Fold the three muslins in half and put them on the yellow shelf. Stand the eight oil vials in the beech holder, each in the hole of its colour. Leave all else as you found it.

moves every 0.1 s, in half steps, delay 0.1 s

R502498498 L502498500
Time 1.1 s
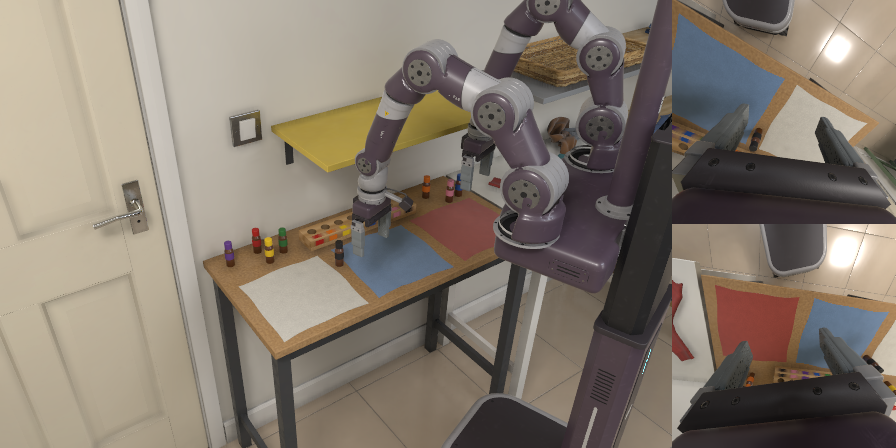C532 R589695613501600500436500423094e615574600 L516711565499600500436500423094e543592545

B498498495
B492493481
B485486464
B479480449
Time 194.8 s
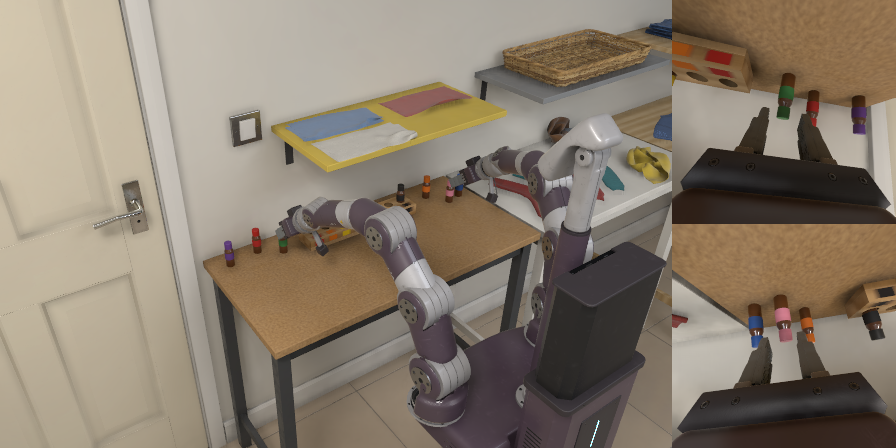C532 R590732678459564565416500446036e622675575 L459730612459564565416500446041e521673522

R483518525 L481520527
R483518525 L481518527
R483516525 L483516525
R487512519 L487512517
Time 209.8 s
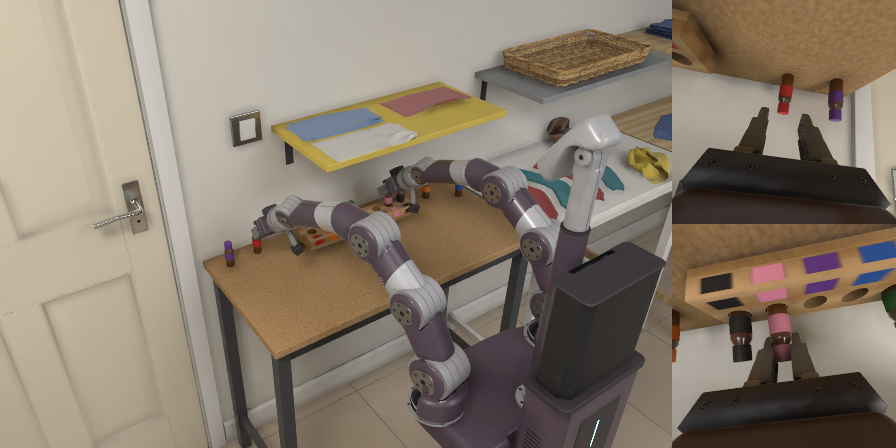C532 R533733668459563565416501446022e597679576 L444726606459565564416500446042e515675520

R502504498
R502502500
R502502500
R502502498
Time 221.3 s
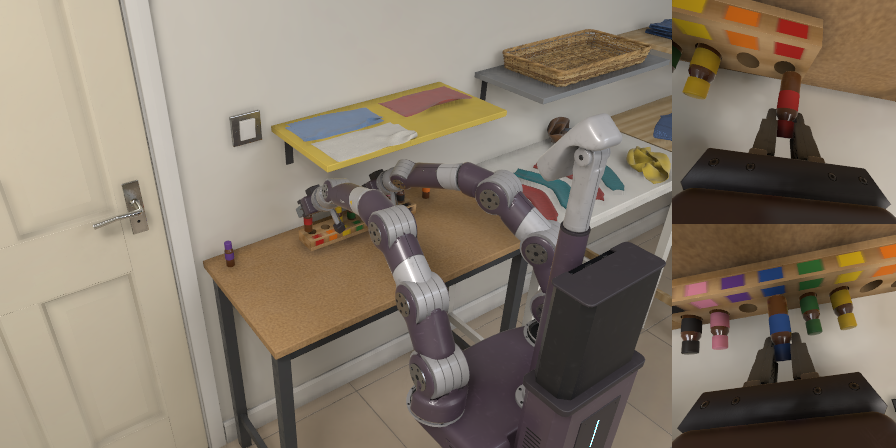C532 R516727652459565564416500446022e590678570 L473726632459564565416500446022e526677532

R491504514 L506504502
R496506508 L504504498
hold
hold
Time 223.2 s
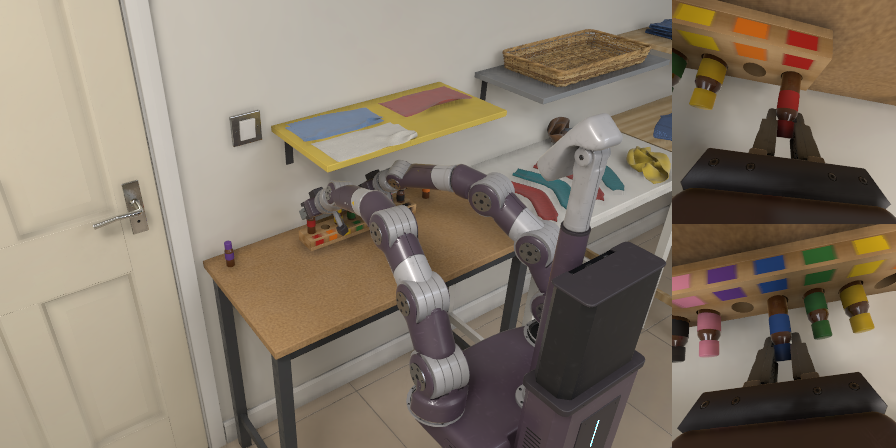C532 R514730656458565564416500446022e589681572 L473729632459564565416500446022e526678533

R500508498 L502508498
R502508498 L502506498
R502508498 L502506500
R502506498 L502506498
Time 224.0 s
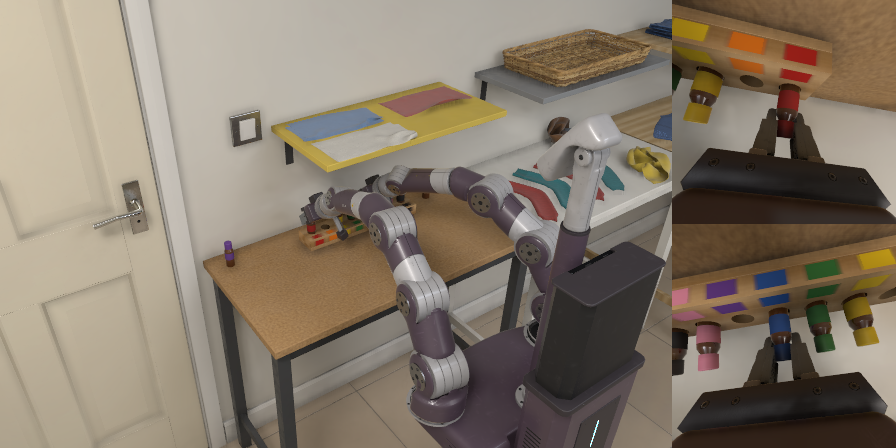C532 R514734656458565564416500446022e588682572 L473732632459564565416500446022e526679534

R500502500 L502502498
R500502498 L502502498
R502502498 L502504498
R502504498 L500506500
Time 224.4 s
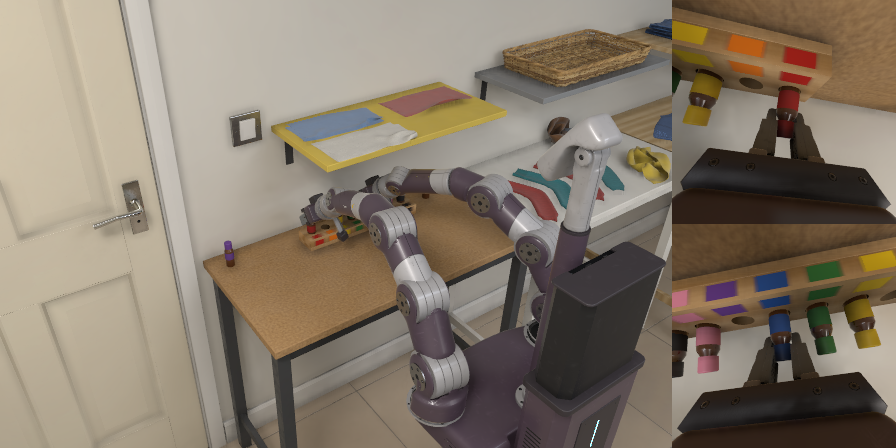C532 R514734656458564564416500446022e588682572 L474733632459564565416500446022e526679534

R500498498 L500498500500500500500
hold
hold
R502498498 L502498498
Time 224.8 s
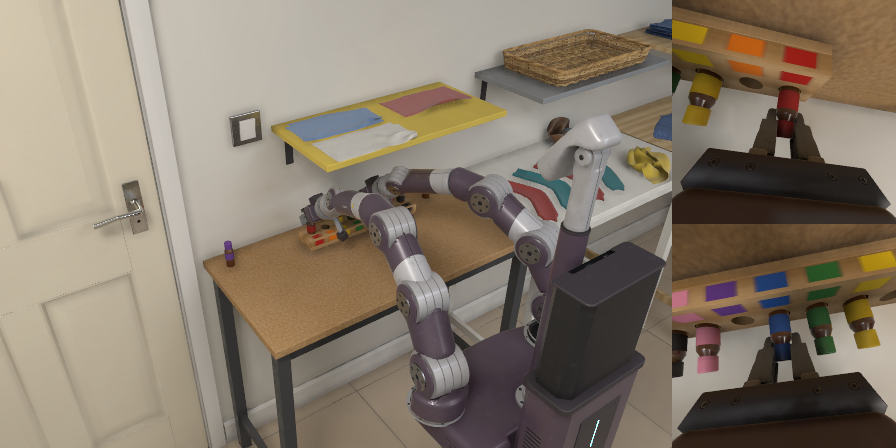C532 R514734656459565564416500446022e588682572 L473733632459564565416500446022e526679534

hold
hold
R502498498500500500515 L502498498500500500515
R502498498500500500507 L502498498498500500507
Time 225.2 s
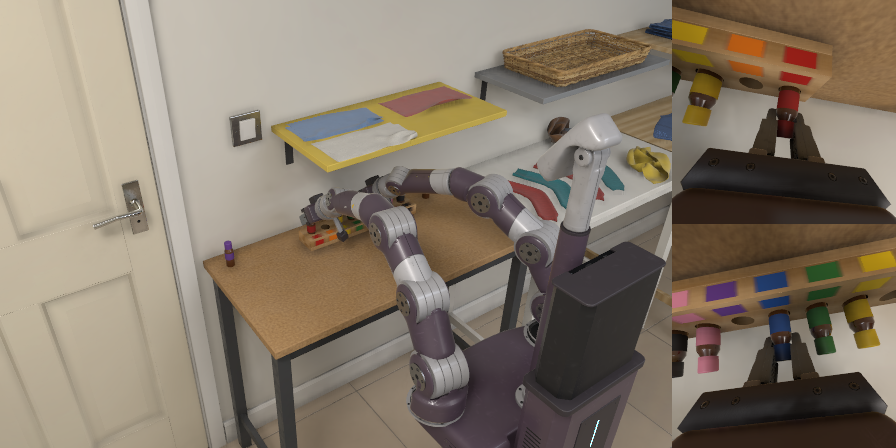C532 R514734656458565564416500446024e588682572 L474733632459564565416500446031e526679534

hold
L500498500
L500498498
R504494494 L504494494
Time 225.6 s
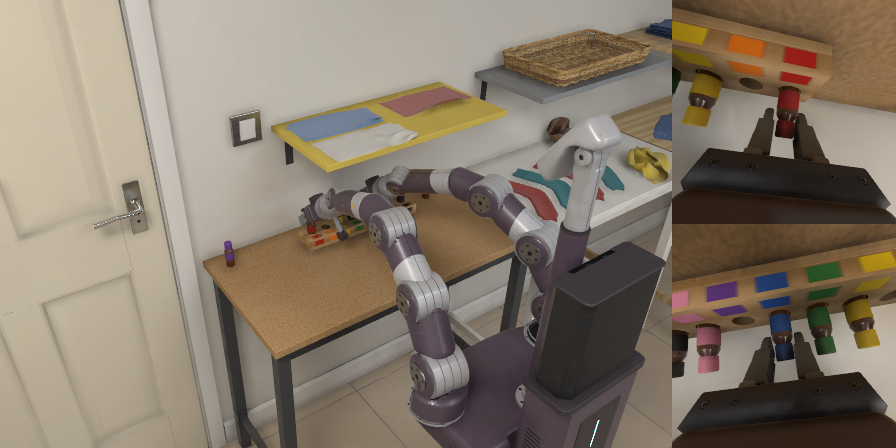C532 R514734656458565564416500446029e588682572 L473733632459564564416499446029e526679534

R509490488 L509488488
R515482479 L515480479
R520474469 L520474469
R522470465 L524472465
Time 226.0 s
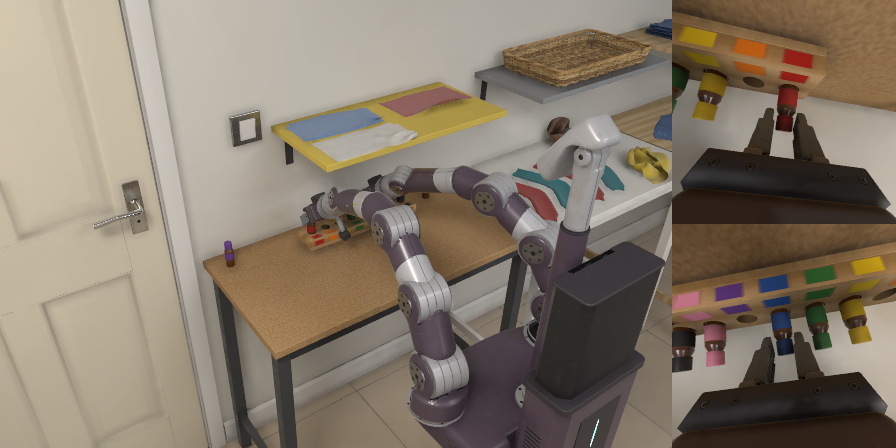C532 R517731652458564564416500446029e591678569 L476729628459564565416499446029e528675530

R522472467 L524472467
R517480475 L517480477
R511488485 L511488487
R504494492 L504492494
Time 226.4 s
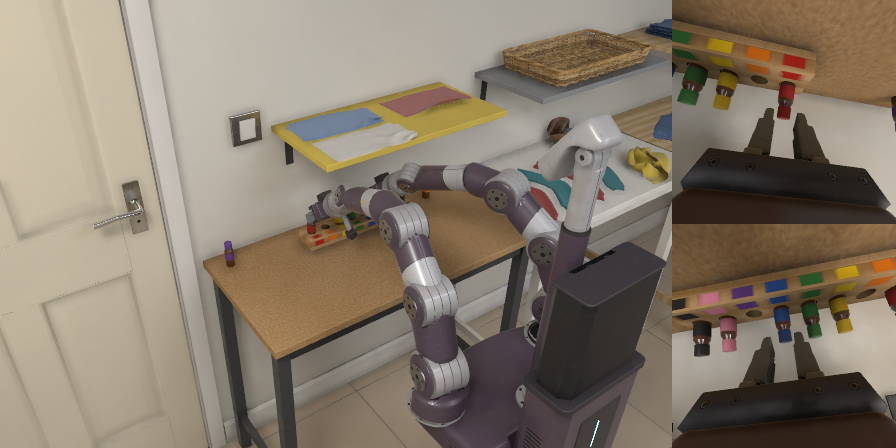C532 R520727646458564564416500446029e595674564 L480725623459564565416499446029e531671524

L502496496
hold
hold
R506498502 L500498498
R510498505500500500504 L496498496
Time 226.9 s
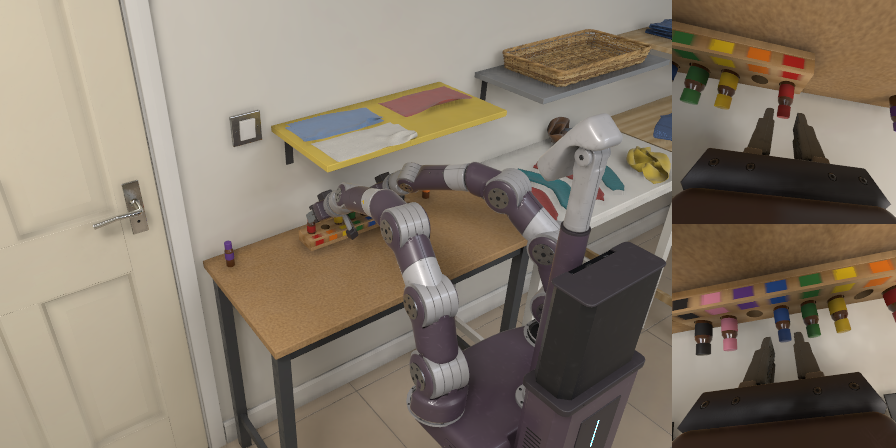C532 R520727646458565564416500446029e596674564 L480725623459564564416499446029e531671524

R516498509 L492498492502498500500
R523496511 L489498487502498500505
R533496518 L483498483500498500500
R539496522502502500500 L477496479500496500500
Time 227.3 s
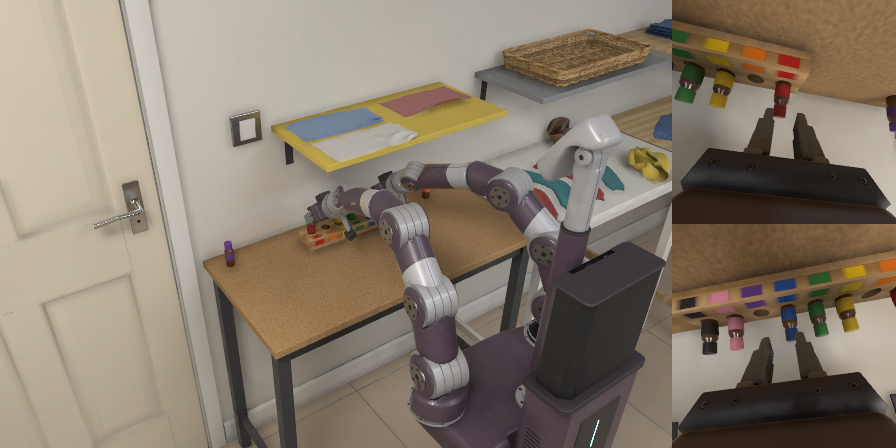C532 R525726649458565564416500446033e598673565 L477725621458564565416500446034e530671523

R547498528 L469498474500496500500
R554498531 L463498472500496498500
R562498535500502500505 L456498468500494498500
R564498537500502500504 L450500463500494500503
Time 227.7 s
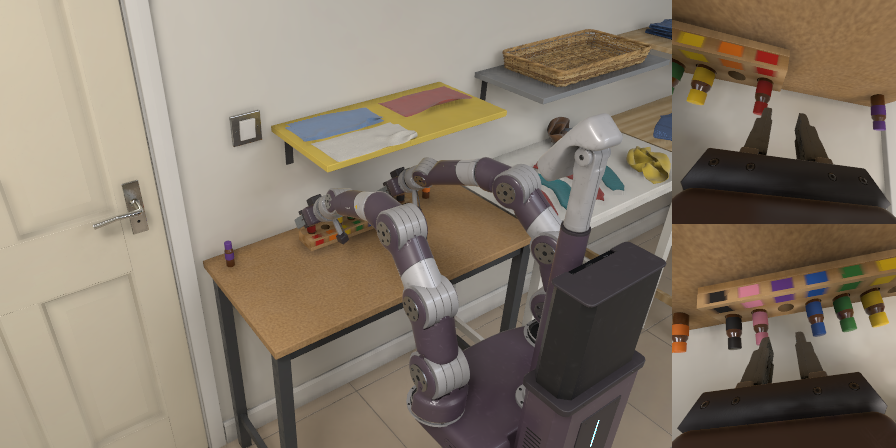C532 R535726655459564565416500446034e603671566 L470725616457564563418501443034e528670520

R566498539 L446500463500494500500
R566498539500500500503 L444500461500492500500
R566498539 L440498459500492500500
R566500539 L432498458500490500505
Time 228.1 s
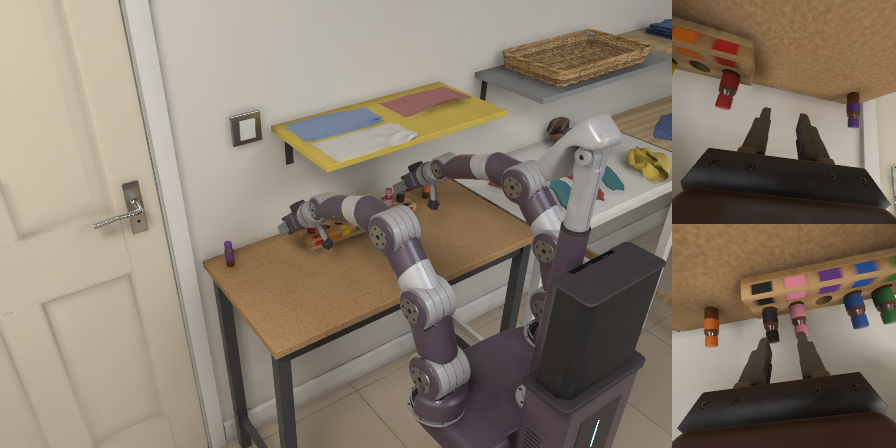C532 R549726664459564565416499447040e609670569 L458725608454564561421501439037e523670518

R564502537 L428500460500490502500
R562502537500500498505 L426502460500490502500
R562502537 L426502462500492500500
R560504537 L428504468500494500504
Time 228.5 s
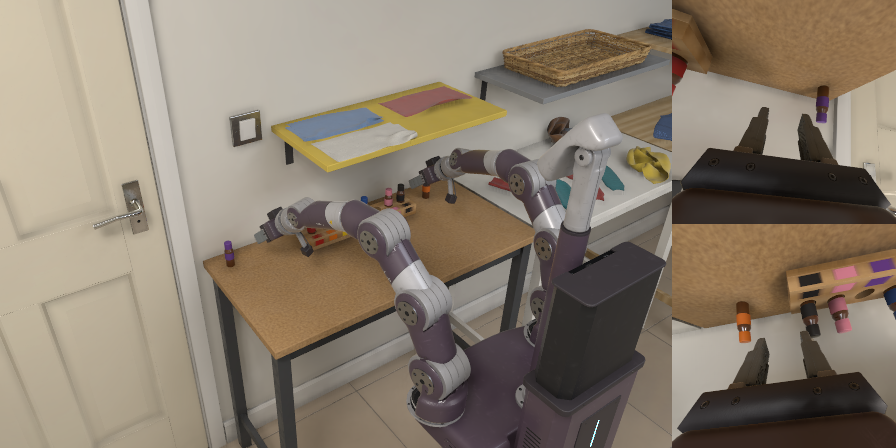C532 R563727672459565564416500446045e613672573 L442726600450564558425501434042e516673517

R552508543 L427508476
R540516548 L431514486
R516526549 L442522505
R494528548 L455528522
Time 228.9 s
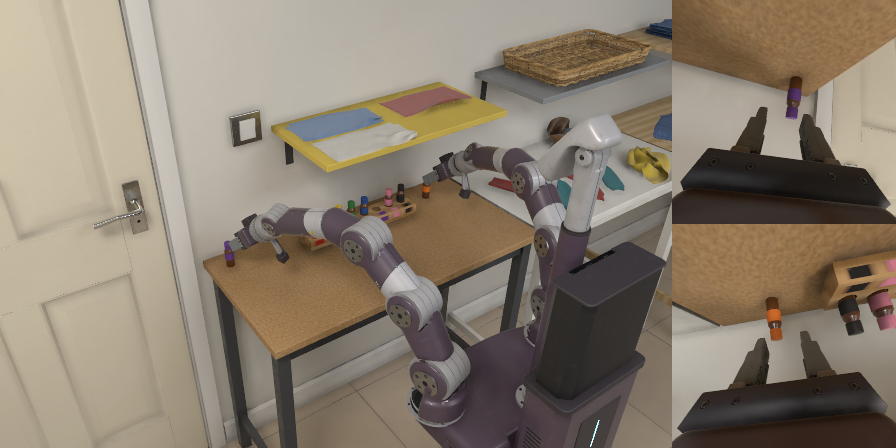C532 R573730682459565564416500446045e615677581 L426729596449565557426501433046e507680520

R480526541 L465528528
R478522533 L472524529
R481518525 L481516525
R485512519 L485512517
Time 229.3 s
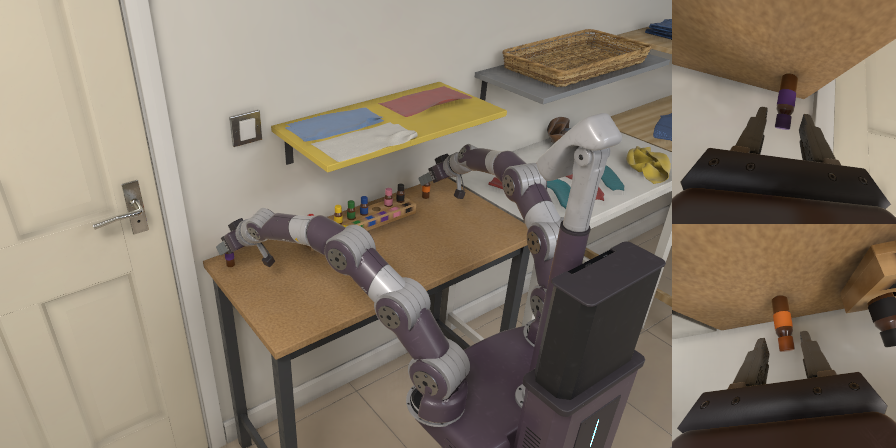C532 R569736691459565564416500446045e612683589 L419735602449565556426501432046e500688526

R491508512 L489508511
R496502506 L494504506
R498498502 L500500502
L502498500
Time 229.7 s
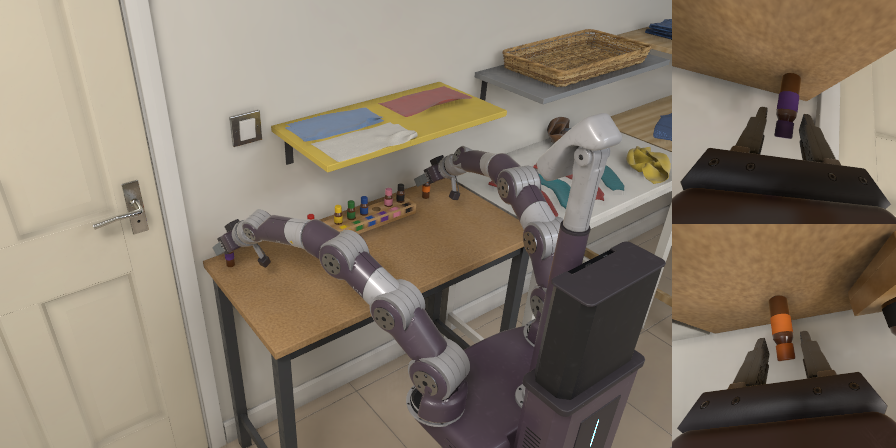C532 R567738693459565564416500446045e611685591 L416737605449564557426501432046e499691527

hold
hold
R500498498502500500496 L500498498500500500496
hold
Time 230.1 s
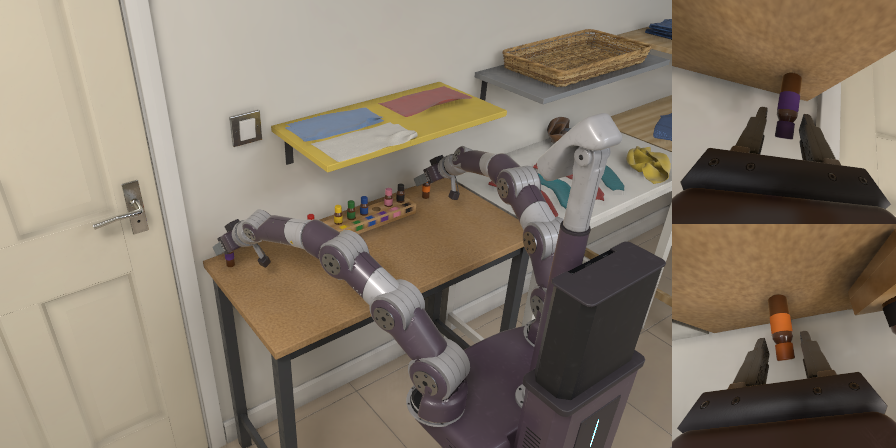C532 R567738693459564565416500447041e611685591 L416737605449564557426500432042e499691527

R502498498500500500496 L502498498500500500496
R502498500
R502498500500500500496 L502496498500500500496
hold
